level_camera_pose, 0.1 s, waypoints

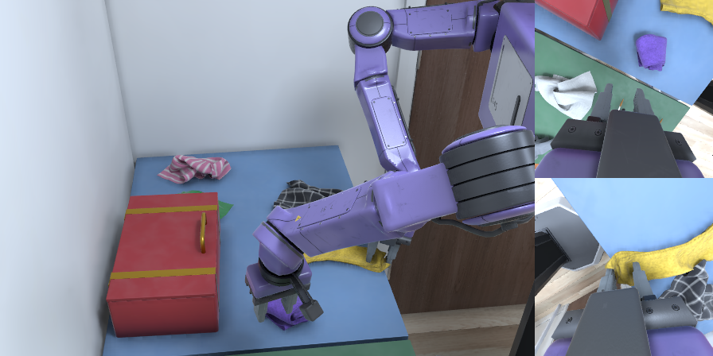R 232 876 950, -15 99 4, -96 -15 23, 32. L -3 751 691, -9 97 24, 93 0 36, 40. Base. Camera 890, -1 57 82, 100 2 0
R558719487485599504404485523032 L499688423491597524593500536040 B500500500

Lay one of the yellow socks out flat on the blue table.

R557719488496600502403495524028
